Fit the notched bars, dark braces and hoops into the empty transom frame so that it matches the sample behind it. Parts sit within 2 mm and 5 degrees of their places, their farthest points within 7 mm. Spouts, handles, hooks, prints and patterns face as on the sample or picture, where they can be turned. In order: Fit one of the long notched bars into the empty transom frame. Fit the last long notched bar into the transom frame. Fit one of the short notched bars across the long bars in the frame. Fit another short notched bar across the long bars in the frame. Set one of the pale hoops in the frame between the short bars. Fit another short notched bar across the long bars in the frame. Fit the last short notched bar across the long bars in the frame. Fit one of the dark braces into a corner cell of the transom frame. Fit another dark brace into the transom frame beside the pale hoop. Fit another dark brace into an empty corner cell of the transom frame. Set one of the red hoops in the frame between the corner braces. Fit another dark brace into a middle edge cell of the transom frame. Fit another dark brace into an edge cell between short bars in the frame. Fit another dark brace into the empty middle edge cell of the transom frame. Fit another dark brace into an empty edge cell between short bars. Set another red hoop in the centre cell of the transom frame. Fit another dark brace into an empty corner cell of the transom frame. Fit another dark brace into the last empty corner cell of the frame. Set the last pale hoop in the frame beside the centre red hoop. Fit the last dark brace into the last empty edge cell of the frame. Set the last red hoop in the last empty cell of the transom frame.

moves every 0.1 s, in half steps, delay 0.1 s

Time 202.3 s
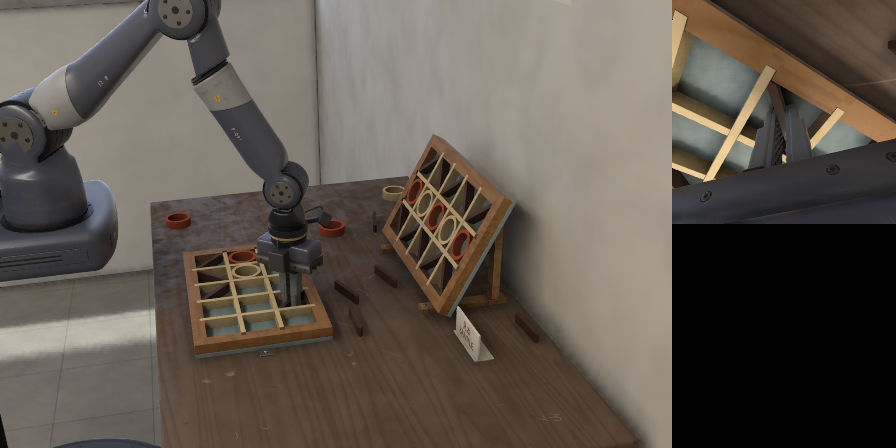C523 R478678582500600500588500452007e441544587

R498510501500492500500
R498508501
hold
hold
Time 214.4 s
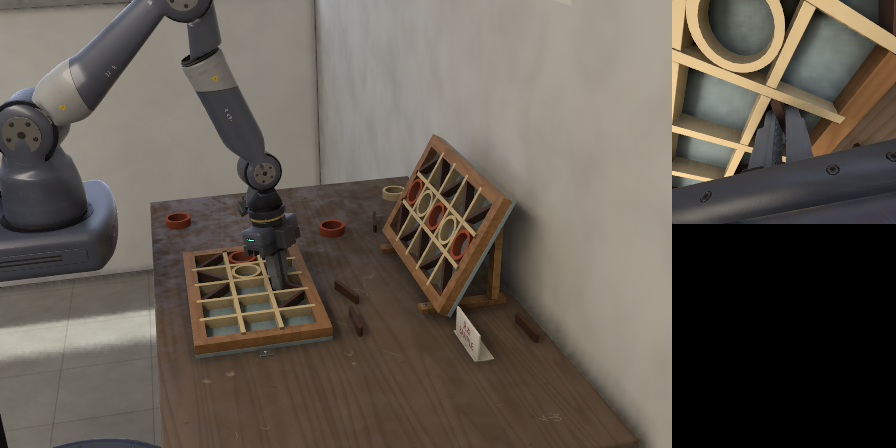C523 R471678599513599491557500582007e439540602

R498514501501500502500
R498512501501506502500
hold
hold
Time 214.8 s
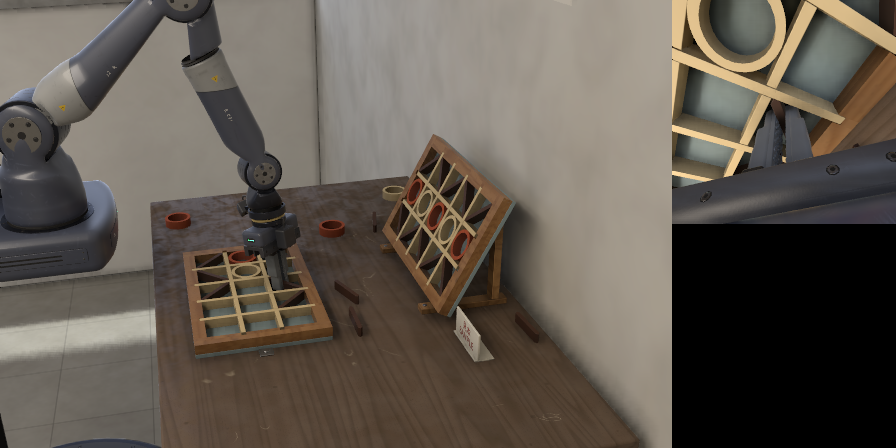C523 R471678599513599492556500583007e439540602

R498506501501506502510
R498500501501504502509
R500496500502502499500
hold
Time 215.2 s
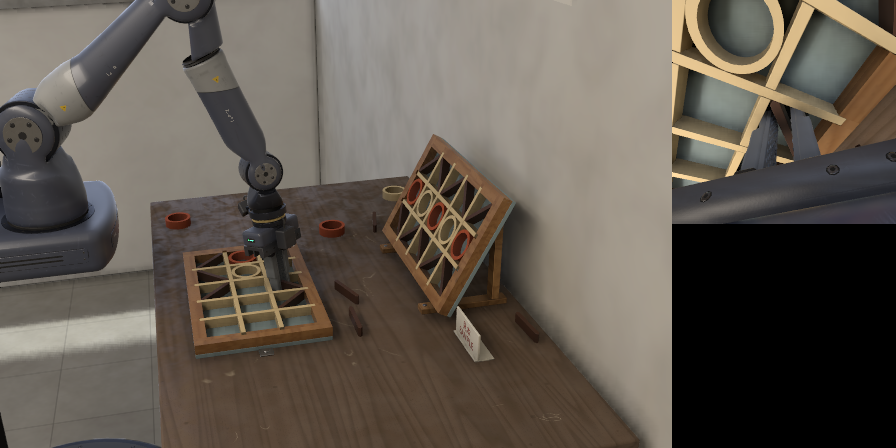C523 R471678599512599491557500582016e439540602

hold
hold
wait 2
R500482500
R504466499500502500500
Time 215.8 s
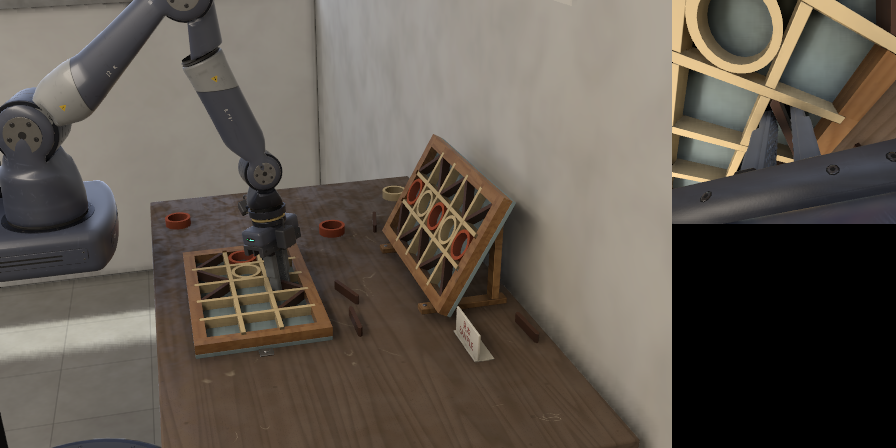C523 R471677599512599492558500581016e438540602

R521452494499506502500
R549450488500514506500
R578464482502528514500
R594484480503540518500
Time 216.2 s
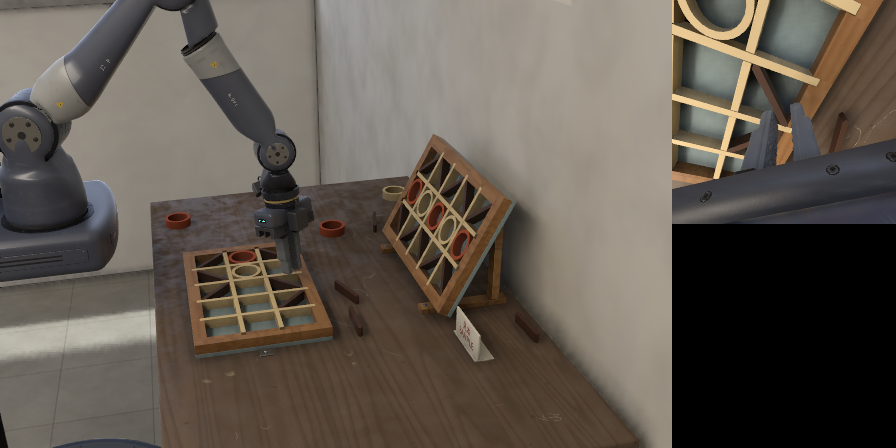C523 R479667598508599491565502576016e434535601

R588500481505538517500
R574508483504532513500
R552514487503522510500
R531514493502512506500
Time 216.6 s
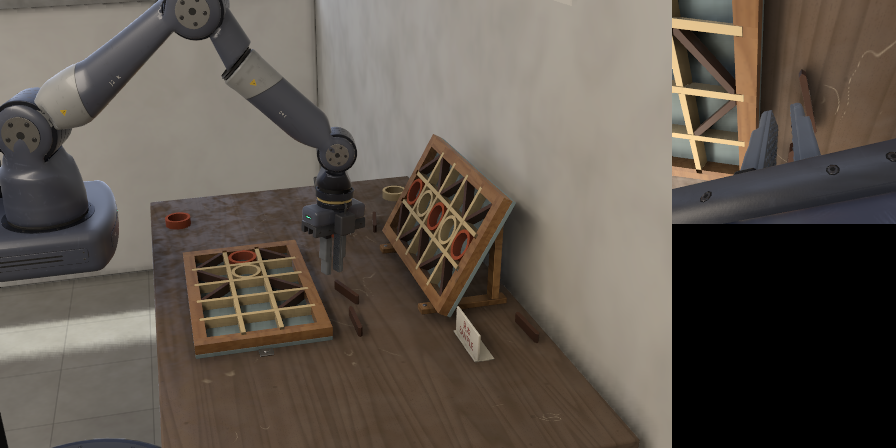C523 R498668594493600494582509557016e443546598

R513508496
hold
hold
R500498500504500493506
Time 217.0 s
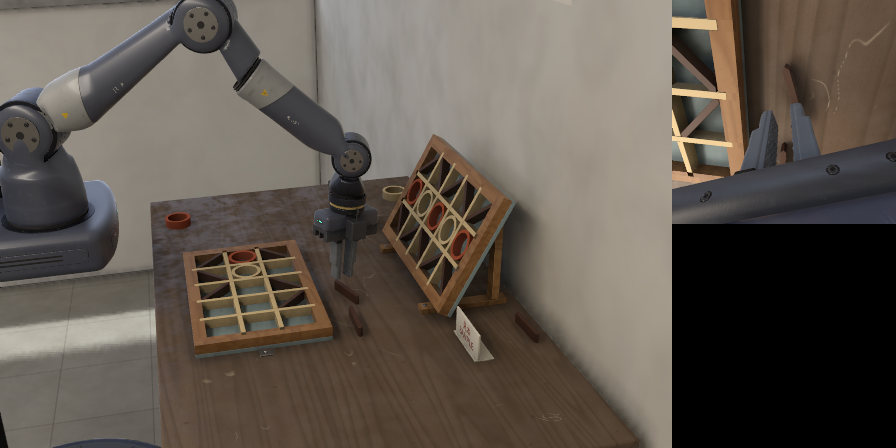C523 R500669594491599494583510554016e446552597

R502496501507502488500
R502496501507502488500
R502498501506500490500
hold
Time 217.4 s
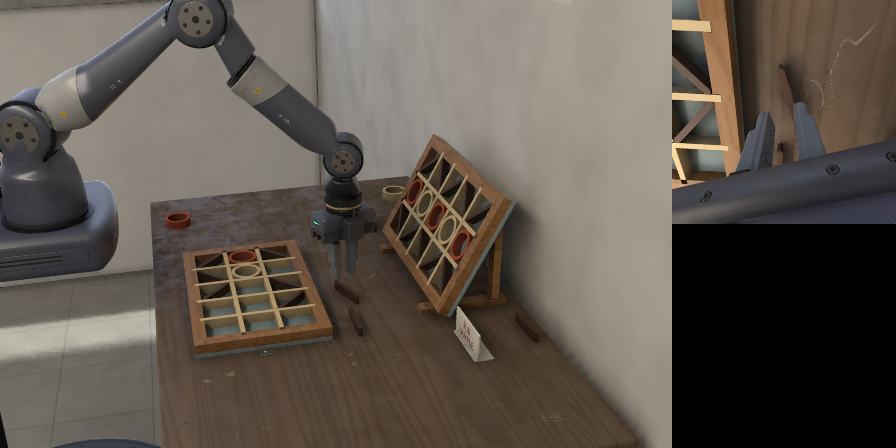C523 R501669594499600499584502554022e445549596

R500500500
hold
hold
R501518502502500499500
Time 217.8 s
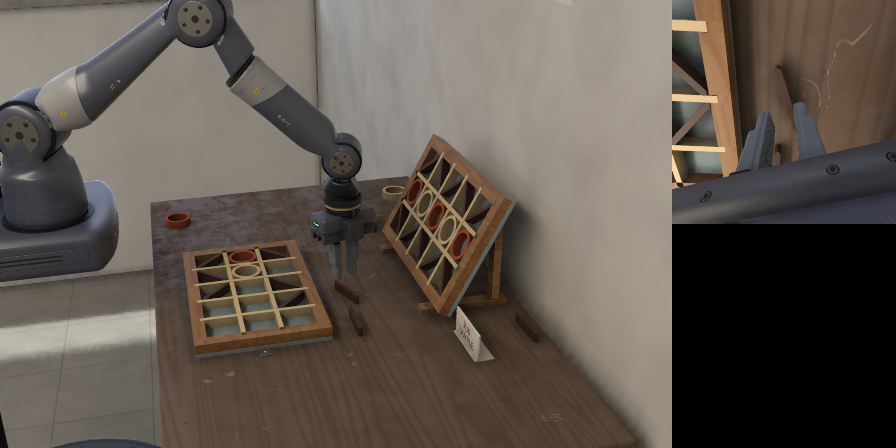C523 R502669594500600500584500554022e445549596

R503536503
R505538503
R502532501
R498524501
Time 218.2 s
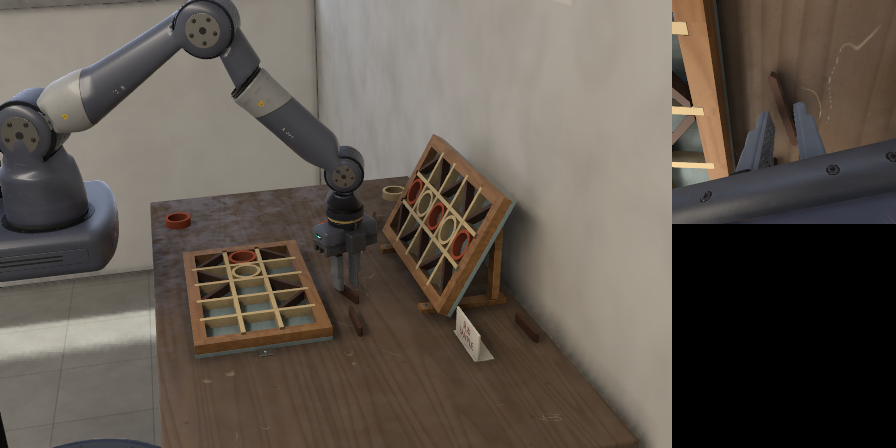C523 R503676595500600500584500554022e447554596

R498516501
R500506500
hold
hold
